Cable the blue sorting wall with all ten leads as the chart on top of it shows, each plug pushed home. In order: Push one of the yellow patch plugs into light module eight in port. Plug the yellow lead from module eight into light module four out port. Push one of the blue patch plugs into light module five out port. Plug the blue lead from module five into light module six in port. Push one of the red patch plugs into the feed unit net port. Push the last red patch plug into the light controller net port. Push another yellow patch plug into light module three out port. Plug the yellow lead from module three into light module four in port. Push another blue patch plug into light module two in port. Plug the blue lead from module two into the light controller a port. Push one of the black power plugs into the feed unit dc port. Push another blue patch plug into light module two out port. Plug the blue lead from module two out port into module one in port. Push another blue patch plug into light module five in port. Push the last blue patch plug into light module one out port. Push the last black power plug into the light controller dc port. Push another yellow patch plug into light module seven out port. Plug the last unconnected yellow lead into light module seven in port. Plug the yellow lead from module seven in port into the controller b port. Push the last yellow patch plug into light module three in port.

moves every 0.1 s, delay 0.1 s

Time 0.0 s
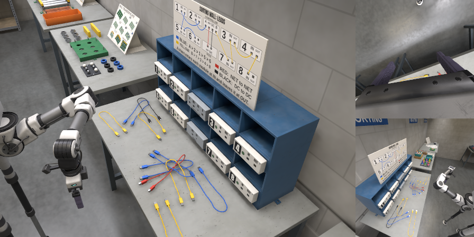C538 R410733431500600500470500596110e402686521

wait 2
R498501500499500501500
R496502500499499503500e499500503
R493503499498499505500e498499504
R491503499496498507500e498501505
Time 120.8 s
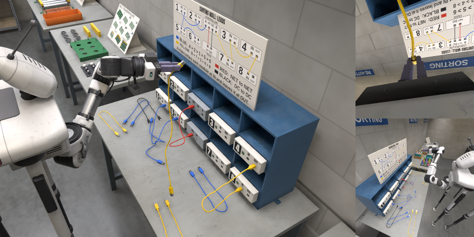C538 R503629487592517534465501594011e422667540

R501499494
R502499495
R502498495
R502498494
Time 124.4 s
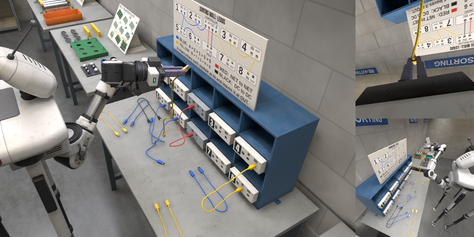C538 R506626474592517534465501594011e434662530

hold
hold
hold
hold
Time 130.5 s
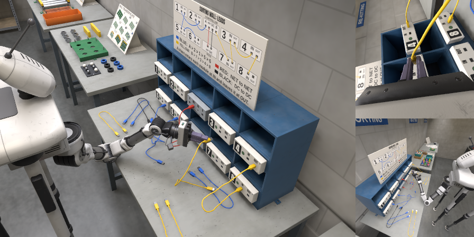C538 R534726498595507468494600504011e411780533

R501501504500500500500
R499498499
hold
hold
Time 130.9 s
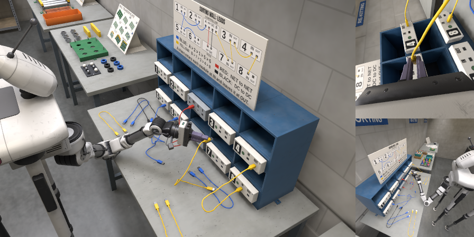C538 R535726499595507468493600504011e409777537

hold
hold
R500499500e495490510
Re490476522
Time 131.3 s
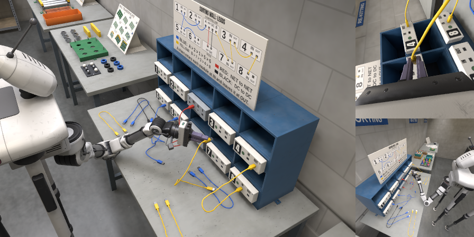C538 R535726499595508468493600504011e409777536

Re486466530
Re486463529
Re488462526
Re489461523
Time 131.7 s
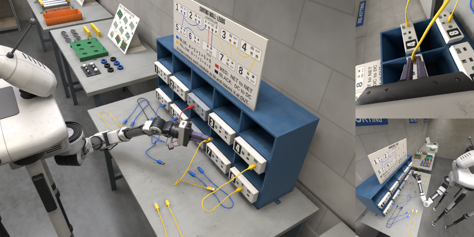C538 R535726499595508468493600504011e405766546

Re492461520
Re492462518
Re494464515
Re496469511
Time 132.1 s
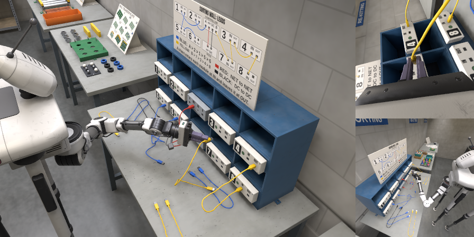C538 R535726499595508468493600504011e401750555

hold
hold
R500500500
hold
hold
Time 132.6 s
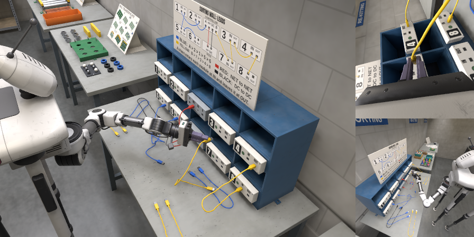C538 R535726499595508468493600504011e400742557

hold
R508501500500500498500
R516501500499500497500
R522502500498500496500
R522502500498500496500
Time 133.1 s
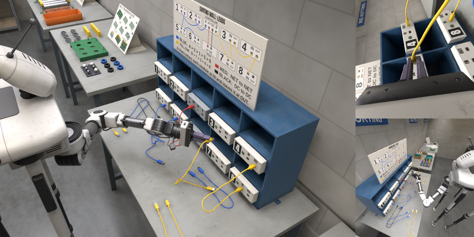C538 R538727499595506468495600503011e403744557

R518502500498499497500
R513501500499499498500e511506496
R508501500499500499500e506502498
R504500501500500499500e503500499
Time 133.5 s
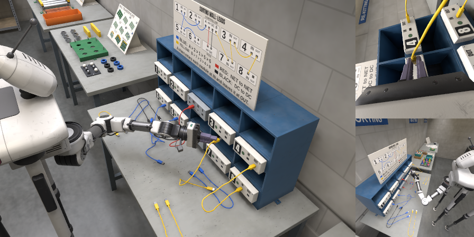C538 R545727499595501469499600501011e409749554

hold
R501500500
hold
hold
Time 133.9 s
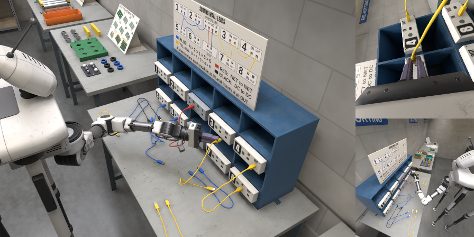C538 R546727499595500469500600501011e410749554

hold
hold
hold
R499501500
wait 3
R503499501499501500500
R506499503
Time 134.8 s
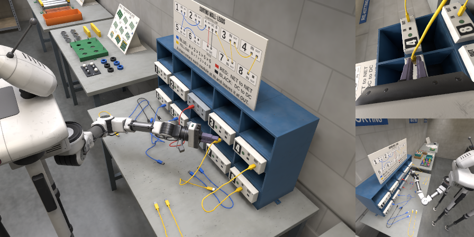C538 R546727499595500469500600501011e410749554

R507499504
R507500504
R506500504
R506500503
